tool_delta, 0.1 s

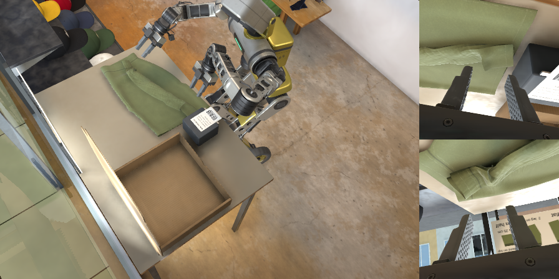R -249 1282 1146, -64 62 -46, 58 1 -81, 45. L 7 1292 942, -39 88 -28, 58 0 -82, 45. Base. Camera 1403, 5 88 47, 100 -5 0

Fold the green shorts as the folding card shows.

R501501492500504500500 L501499495500503500500 B500500500
